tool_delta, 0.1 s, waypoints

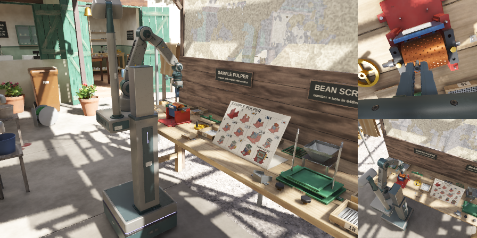R -11 435 1928, 0 100 0, -38 0 92, 9. Base. Camera 652, 0 31 95, 100 0 0

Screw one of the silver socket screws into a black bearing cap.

R501466517500500471491
